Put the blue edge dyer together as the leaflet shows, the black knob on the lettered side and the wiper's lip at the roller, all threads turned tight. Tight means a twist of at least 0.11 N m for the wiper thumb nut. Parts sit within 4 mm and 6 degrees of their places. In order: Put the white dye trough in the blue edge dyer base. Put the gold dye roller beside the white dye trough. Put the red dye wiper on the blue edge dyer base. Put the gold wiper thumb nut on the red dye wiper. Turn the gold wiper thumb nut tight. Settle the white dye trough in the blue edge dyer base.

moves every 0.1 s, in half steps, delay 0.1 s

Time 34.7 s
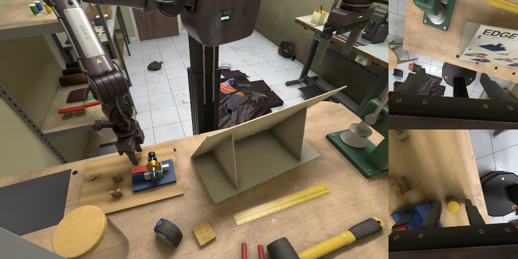C545 R442645362500600500500500600047e413523408 L599577397500600500411500455110e629494466

hold
hold
R499498503500500500460
R499498503500500500460
R499498503500500500460
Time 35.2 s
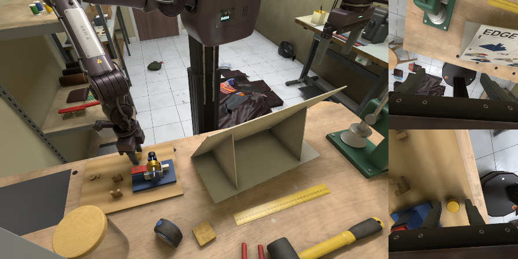C545 R442645362500600500500500600047e413523408 L599577397500600500411500455110e629494466

hold
R502498503498500501463
hold
R502496503
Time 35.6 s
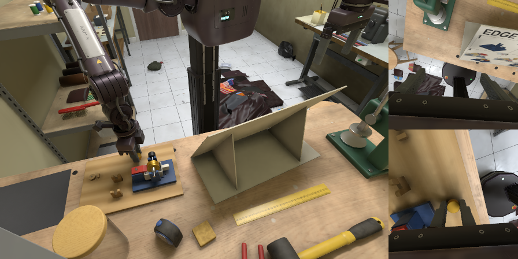C545 R442645362500600500500500600025e413523408 L599577397500600500411500455110e629494466

R499486503
R500470500
R505446489500494500500
R508426473500488500500
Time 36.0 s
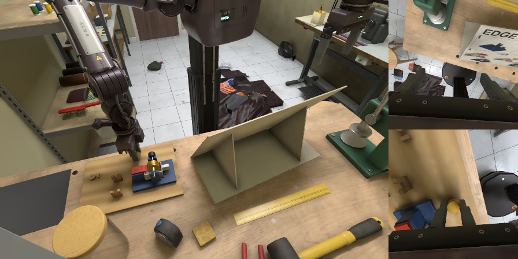C545 R442642362500600500500500600025e414520409 L599577397500600500411500455110e629494466

R516424449500478500500
R521434431500472500500
R520458429502472499500e519520459
R518480440500474500500
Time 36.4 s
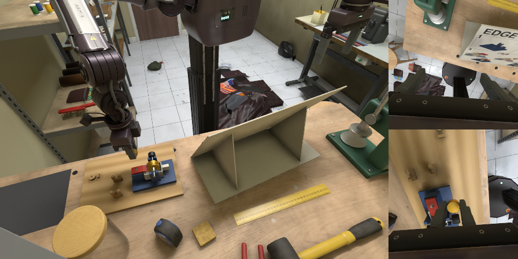C545 R445626351500600500485500599025e416518407 L599577398500600500411500455110e629494466

R514500462500482500500
R510506482
R505504497497498499500
R501498502
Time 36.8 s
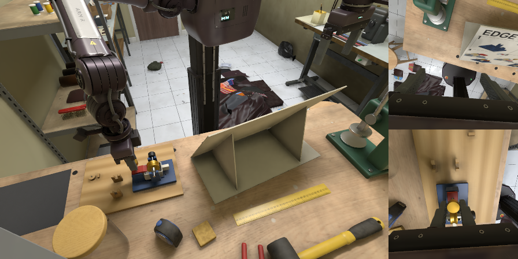C545 R448626341500600501472499596025e421518400 L599577397500600500411500455110e629494466

hold
hold
R499502503
R498506504
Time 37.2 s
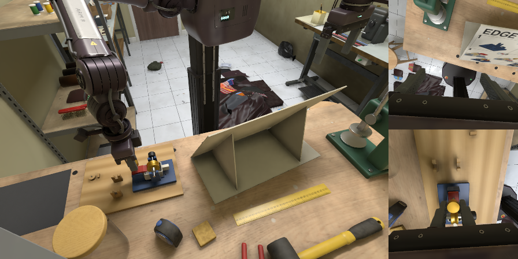C545 R448626340500600500471500596025e421518400 L599577398500600500411500455110e629494466

R499508506
R499508506
R501508504
R501506504
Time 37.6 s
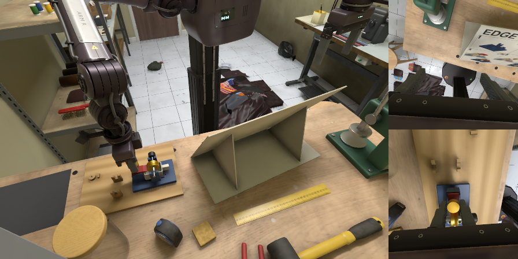C545 R448629341500600500471500596025e421519399 L599577397500600500411500455110e629494466

hold
hold
R499500503500548500500
R499500503500596500500
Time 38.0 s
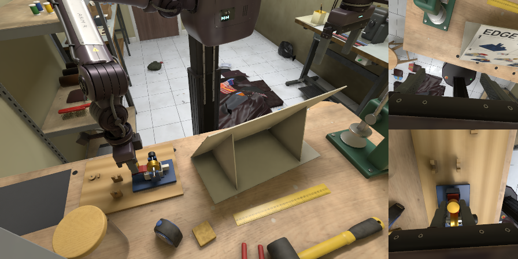C545 R448629341500600500471500596025e421519399 L599577398500600500411500455110e629494466

R501500504500614500500e488532503
R501500504500616500500
R501500504500616500500
R502500503500614500500
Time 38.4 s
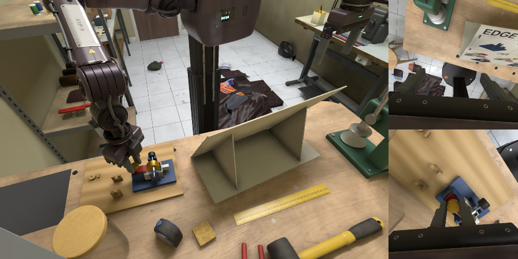C545 R448629341500600500558500581025e418527401 L599577398500600500411500455110e629494466

R501500502500614500500
R501500502500616500500
R501500502500616500500
R499500503500616500500e501512497
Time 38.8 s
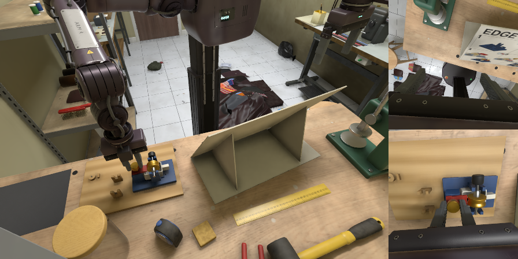C545 R448629341500600500598500518025e417529401 L599577398500600500411500455110e629494466

R499500503500616500500
R501500502500616500500
R501500502500614500500
R501500502500616500500
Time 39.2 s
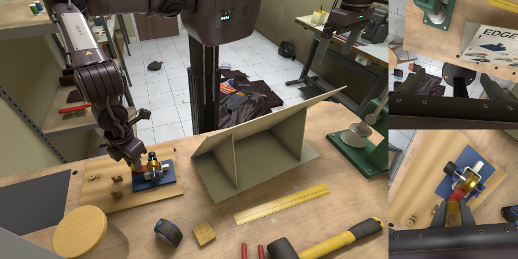C545 R448629341500600500568500427025e416532402 L599577398500600500411500455110e629494466

R499500503500616500500
R499500503500616500500
R499500503500616500500
R499500503500616500500
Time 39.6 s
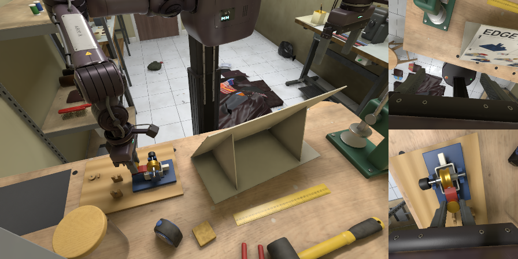C545 R448629341500600500487500401025e416533402 L599577398500600500411500455110e629494466

R499500503500614500500
R499500503500614500500
R499500503500616500500
R499500503500616500500
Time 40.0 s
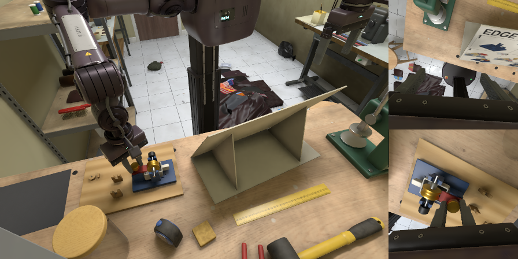C545 R448629341500600500422500438025e416533402 L599577398500600500411500455110e629494466

R499500503500616500500
R499500503500608500500
R501500504500566500500
R501498504500522500500
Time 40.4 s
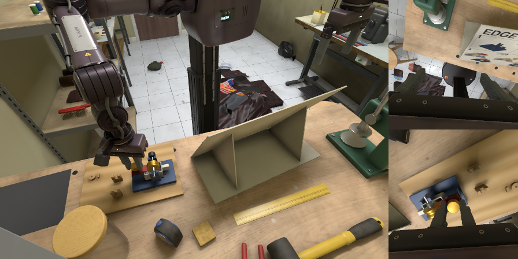C545 R448629341500600500402500519025e416533402 L599577398500600500411500455110e629494466

R501498504500504500500
hold
R501500504500500500510
hold
hold
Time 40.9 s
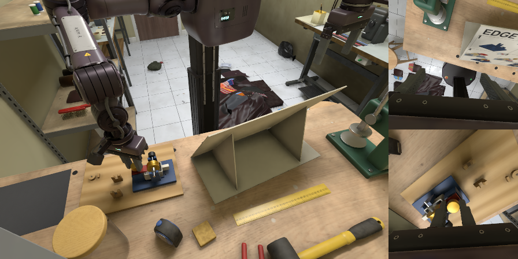C545 R448629341500600500404500529025e416534402 L599577398500600500411500455110e629494466

hold
hold
hold
R501496502500492500500
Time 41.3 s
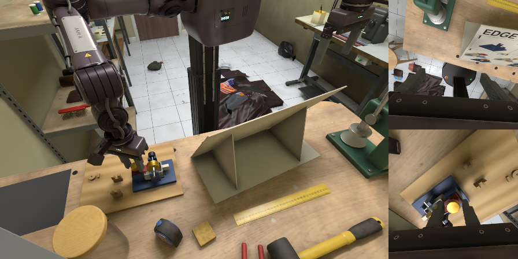C545 R448630341500600500404500529035e416534402 L599577397500600500411500455110e629494466

R499496503500452500500
R501496504500408500500
R501498504499390498500
R501496504499386498500
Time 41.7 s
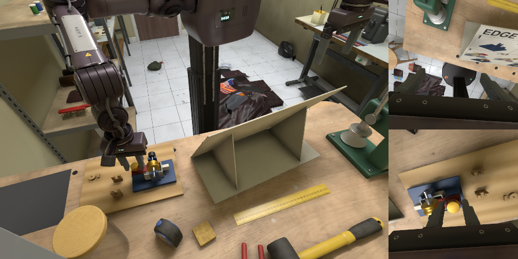C545 R448630341500600500402500481035e416533401 L599577397500600500411500455110e629494466

R501498504500386500500
R501498504498386501500
R499496503498386501500
R501496504500386500500
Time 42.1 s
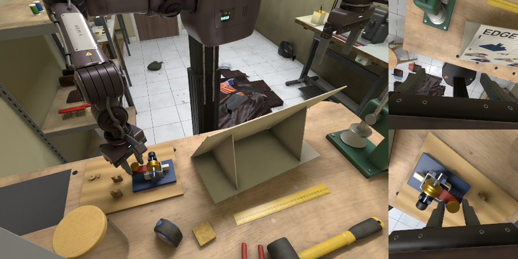C545 R448630341500600500452500413035e416531402 L599577397500600500411500455110e629494466

R501496504500386500500
R501498504500386500500
R501498504500386500500
R499496503500386500500e508480495
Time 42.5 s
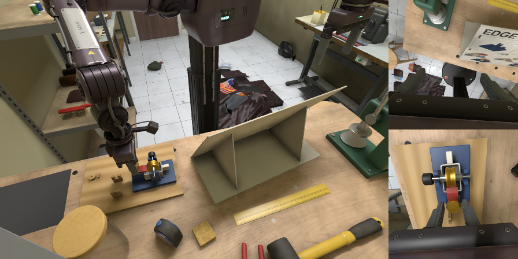C545 R448630341500600501537500407035e418527400 L599577397500600500411500455110e629494466

R499496503498386501500
R501498504500388500500
R501496504499386498500
R501496504499386498500
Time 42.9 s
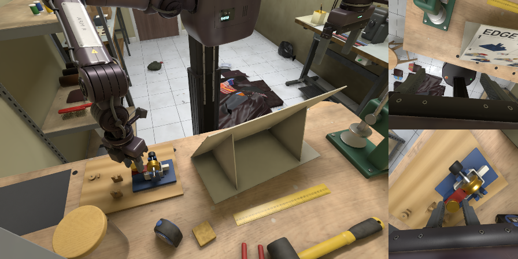C545 R448630341500600500595500469035e420523399 L599577397500600500411500455110e629494466

R499496503500386500500
R499498503500386500500
R501498504500388500500
R501498504500386500500
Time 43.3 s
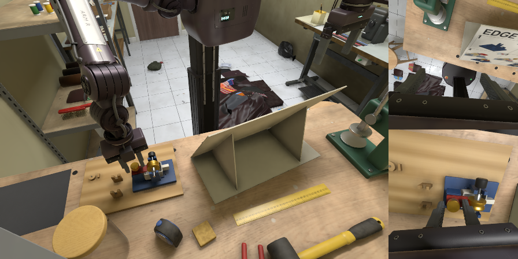C545 R448629341500600500578500562035e426514397 L599577397500600500411500455110e629494466

R501498504499386498500
R501496504499386498500
R499496503500386500500
R499498503500396500500
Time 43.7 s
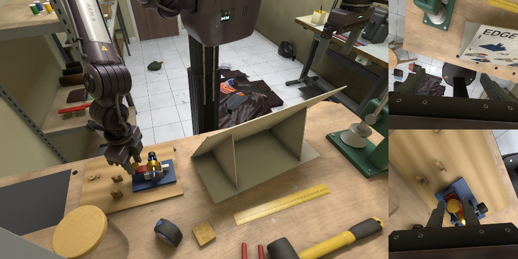C545 R448629341500600500502500600035e433506394 L599577398500600500411500455110e629494466

R501498502500436500500
R501496504500478500500
hold
hold
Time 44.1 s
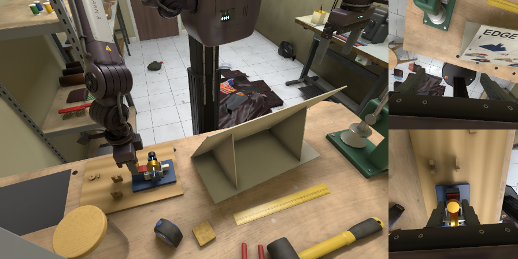C545 R448629341500600500473500596035e436504394 L599577397500600500411500455110e629494466

R499498503500502500465
hold
hold
R502498503
hold
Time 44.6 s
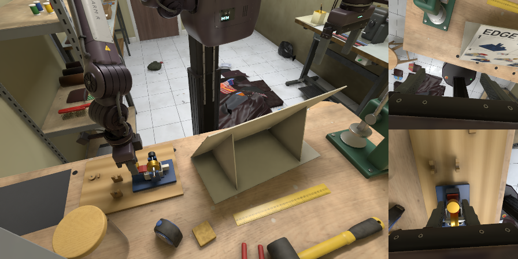C545 R448629341500600500474500596035e436504394 L599577397500600500411500455110e629494466

hold
R501498504500508500500
R499498503500548500500
R499498503500590500500
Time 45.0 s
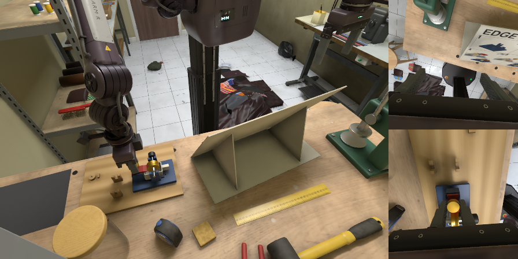C545 R448629341500600500476500597025e435504394 L599577397500600500411500455110e629494466

R499498503498610501500
R501498502498614501500
R501498502500614500500
R501498502500612500500
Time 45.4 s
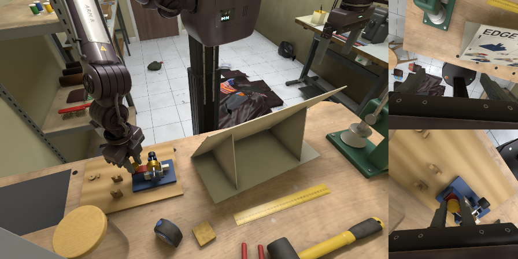C545 R448629341500600500560500580025e426512397 L599577398500600500411500455110e629494466

R501498502498612501500
R501498502498614501500
R501498502500614500500
R499498503500612500500
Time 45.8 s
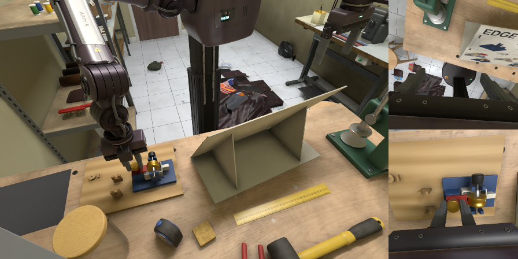C545 R448629341500600500599500516025e422518398 L599577397500600500411500455110e629494466

R499498503498612501500
R499498503501614502500
R499498503500614500500
R499498503500612500500
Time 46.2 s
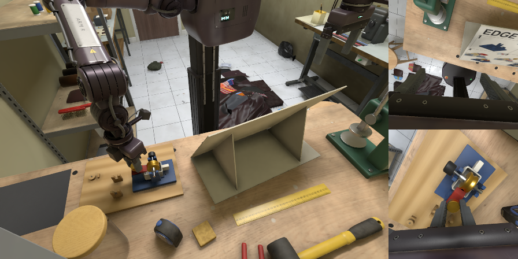C545 R448629341500600500568500427025e418526401 L599577398500600500411500455110e629494466

R499498503501612502500
R499498503501614502500
R499498503500614500500
R499498503500614500500
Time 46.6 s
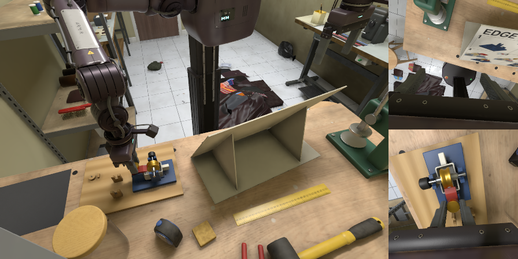C545 R448630341500600500488500401025e417530401 L599577398500600500411500455110e629494466

R499498503501614502500
R499498503500614500500
R499498503500612500500
R499498503500612500500
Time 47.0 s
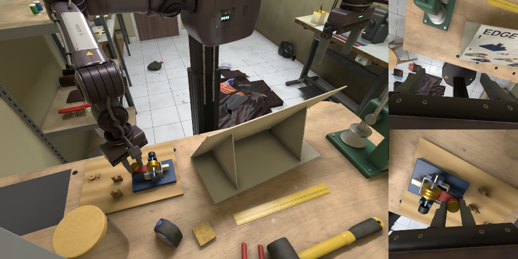C545 R448630341500600500422500437025e416531401 L599577398500600500411500455110e629494466

R499498503500614500500
R501498504500606500500
R501498504500564500500
R501498504500522500500
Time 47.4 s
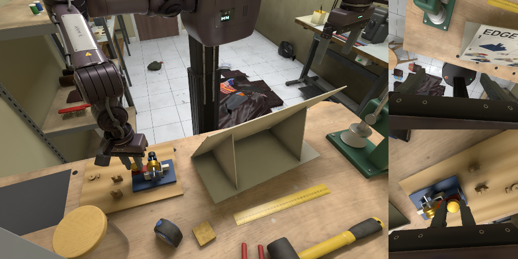C545 R448630341500600500401500517025e416532402 L599577397500600500411500455110e629494466

hold
hold
R501498504500500500510
hold
hold
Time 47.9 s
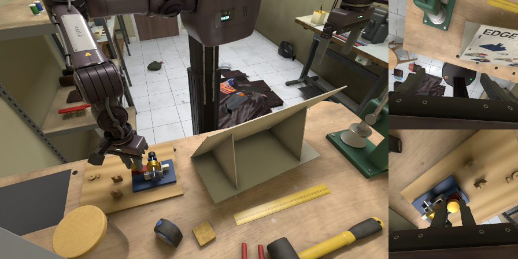C545 R448630341500600500404500526025e416533402 L599577397500600500411500455110e629494466

hold
hold
hold
R501496502500492500500e506500491
R501496502500450500500
